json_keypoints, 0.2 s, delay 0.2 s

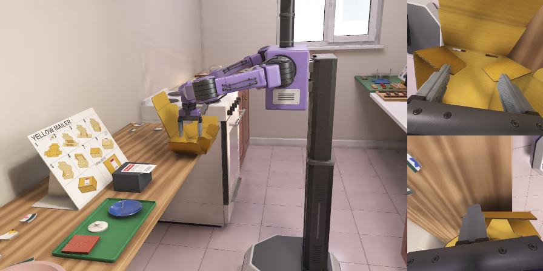R 503 -291 951, 30 36 -88, -95 12 -28, 0. L 482 68 932, 0 0 -100, 100 0 0, 81. Base. Camera 30 1652 1439, 23 -93 -30, -97 -22 -5
{"right": {"points": [467.0, -333.9, 1056.5, 512.7, -291.9, 953.3, 493.7, -289.5, 947.8]}, "left": {"points": [481.8, 68.5, 1051.8, 533.1, 67.9, 932.1, 431.6, 68.1, 931.6]}, "base": [0.0, 0.0, 0.000]}

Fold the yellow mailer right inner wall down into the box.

{"right": {"points": [464.5, -283.3, 1053.0, 519.6, -239.6, 955.2, 501.1, -236.5, 948.2]}, "left": {"points": [484.1, 71.1, 1042.7, 534.5, 71.1, 922.4, 432.3, 71.1, 923.0]}}
